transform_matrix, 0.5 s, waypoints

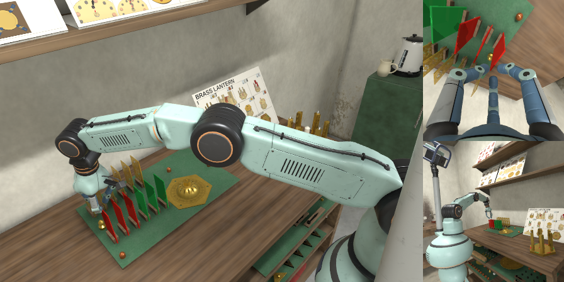R 627 374 966, 16 -1 -99, 0 100 -1, 17, tips 0 -17 147, 15 8 147, -14 8 146. Base. Camera -53 526 1587, 61 -55 -57, -69 -72 -5
matrix: -0.987 -0.004 0.162 0.627 -0.006 1.000 -0.009 0.374 -0.162 -0.010 -0.987 0.966; gripper: 0.017; thumb: 0.000 -0.017 0.147; index: 0.015 0.008 0.147; middle: -0.014 0.008 0.146
base: 0.000 0.000 0.000

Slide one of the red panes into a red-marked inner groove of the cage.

matrix: -0.986 -0.004 0.164 0.623 -0.006 1.000 -0.007 0.376 -0.164 -0.008 -0.986 0.964; gripper: 0.018; thumb: 0.000 -0.017 0.146; index: 0.015 0.008 0.146; middle: -0.015 0.008 0.146
